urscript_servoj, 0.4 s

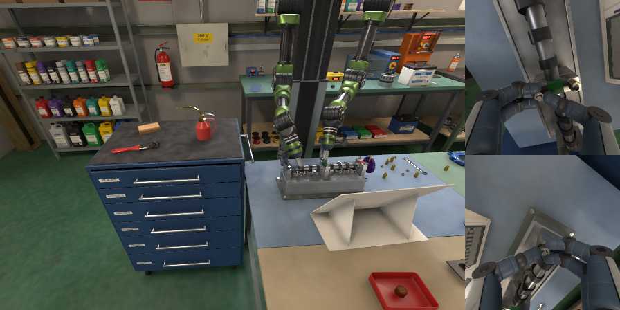R joints 12 6 78 33 -59 122, 540 -266 153, 0 0 -100, -82 -58 0, 3, tips 0 -10 128, 12 13 130, -12 8 130. L joints -39 11 71 -16 -45 -156, 491 -85 154, 0 1 -100, 93 -38 -1, 3, tips 0 9 129, 12 -11 132, -12 -11 131. Torso joints 841. Base. Camera 1371 -577 802, -83 4 -56, 6 100 -2
servoj([0.2092, 0.0966, 1.3615, 0.5846, -1.0247, 2.1214]) # right
rq_move(249) # right
set_thumb([0.000, -0.010, 0.128]) # right
set_index([0.012, 0.013, 0.130]) # right
set_middle([-0.012, 0.008, 0.130]) # right
servoj([-0.6804, 0.1936, 1.2410, -0.2716, -0.7812, -2.7198]) # left
rq_move(249) # left
set_thumb([0.000, 0.009, 0.129]) # left
set_index([0.012, -0.011, 0.132]) # left
set_middle([-0.012, -0.011, 0.131]) # left
set_torso([0.841])
set_base([0.000, 0.000, 0.0000])

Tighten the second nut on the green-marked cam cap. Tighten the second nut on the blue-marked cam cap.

servoj([0.2119, 0.0930, 1.3666, 0.5872, -1.0261, 2.1190]) # right
rq_move(255) # right
set_thumb([0.000, -0.004, 0.124]) # right
set_index([0.012, 0.007, 0.126]) # right
set_middle([-0.012, 0.006, 0.129]) # right
servoj([-0.7642, 0.3011, 1.0985, -0.6935, -1.2025, -1.7559]) # left
rq_move(222) # left
set_thumb([0.000, 0.016, 0.129]) # left
set_index([0.012, -0.018, 0.131]) # left
set_middle([-0.012, -0.018, 0.130]) # left
set_base([0.000, 0.000, 0.0002])
